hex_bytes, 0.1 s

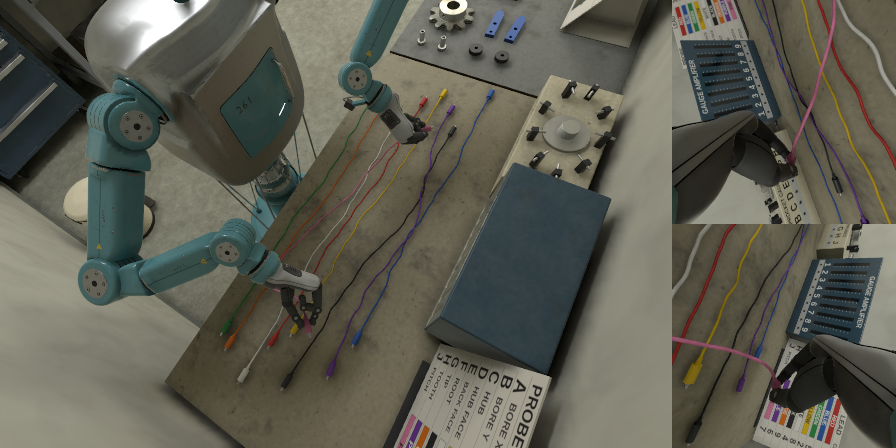R -152 694 77, 4 63 -77, 96 19 21, 2, tips 14 34 124, 16 57 126, 6 45 63. L 123 712 534, 71 63 33, -27 -19 94, 1, tips 13 -35 124, 16 -58 126, 7 -45 63. Base. Camera 821, -12 92 38, 99 13 0

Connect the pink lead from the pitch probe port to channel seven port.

7F29277B57977C3747FFF7FF8177F57FE7F280080080080079D7858438797DD8A8FFF800800800800800800800800800800800800
